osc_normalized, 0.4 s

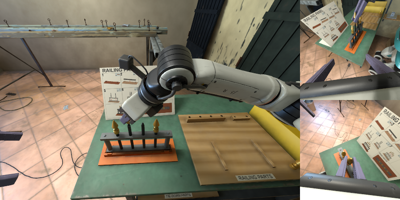R 431 76 231, 32 47 -82, 83 -56 0, 21. L 303 351 231, 43 -56 -71, -80 -61 0, 128. Base. Camera 156 -1 527, 78 -1 -63, -1 -100 0

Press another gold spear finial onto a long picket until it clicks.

[0.000, 0.002, -0.071, 0.000, 0.000, 0.000, 1.00, 0.000, 0.000, 0.000, 0.000, 0.000, 0.000, -1.00, 0.000, 0.000, 0.000]
